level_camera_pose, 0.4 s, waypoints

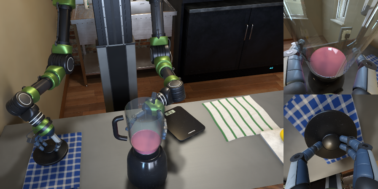R -417 792 722, -1 100 0, -96 -2 26, 42, tips 0 -29 144, 12 30 146, -12 30 146. L -6 647 662, -29 18 -94, -96 0 29, 121, tips 0 67 146, 12 -73 147, -12 -70 147. Camera 892, -2 59 81, 100 3 0
R396698430499600500404498526042t500500500i500500500m500500500 L499662416471518406404500529121t500500500i500500500m500500500

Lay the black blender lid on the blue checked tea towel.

R394708431498600501404498527029t500523493i500480495m500481495 L499662416471518406404500529107t500474504i500519505m500524505
